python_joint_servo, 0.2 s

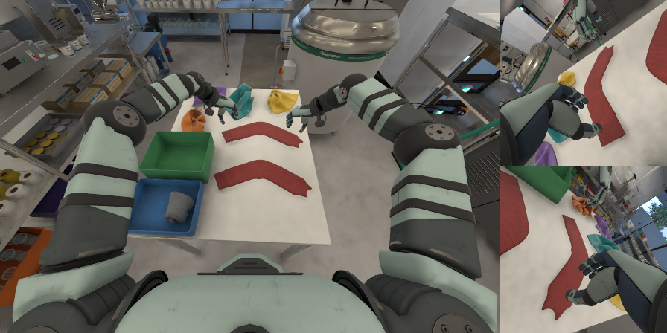R joints 100 31 75 55 50 -28 -106, 650 -188 921, 0 0 -100, 60 80 0, 41, tips 12 12 105, 18 66 105, 4 66 105, -11 67 102. L joints 110 9 35 47 7 -45 -65, 678 87 939, -1 0 -100, -54 84 1, 41, tips 12 -12 104, 17 -66 105, 4 -67 105, -11 -67 102. Torso joints 690. Base. Head 0 56. Camera 130 -1 1410, 55 0 -83, 0 -100 0
right.servo_j([1.753, 0.535, 1.301, 0.966, 0.873, -0.482, -1.850])
right.gripper.move(0.041)
right.move_thumb(0.012, 0.012, 0.105)
right.move_index(0.018, 0.066, 0.105)
right.move_middle(0.004, 0.066, 0.105)
right.move_ring(-0.011, 0.067, 0.102)
left.servo_j([1.912, 0.165, 0.612, 0.829, 0.115, -0.787, -1.137])
left.gripper.move(0.041)
left.move_thumb(0.012, -0.012, 0.104)
left.move_index(0.017, -0.066, 0.105)
left.move_middle(0.004, -0.067, 0.105)
left.move_ring(-0.011, -0.067, 0.102)
torso.move(0.690)
base.move(0.000, 0.000, 0.000)
head.move(0.000, 0.978)

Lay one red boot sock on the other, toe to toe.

right.servo_j([1.759, 0.553, 1.310, 0.997, 0.876, -0.467, -1.844])
right.gripper.move(0.042)
right.move_index(0.018, 0.066, 0.106)
right.move_middle(0.004, 0.066, 0.106)
left.servo_j([1.931, 0.176, 0.613, 0.865, 0.117, -0.770, -1.138])
left.gripper.move(0.042)
left.move_thumb(0.013, -0.012, 0.105)
base.move(0.027, 0.000, 0.000)
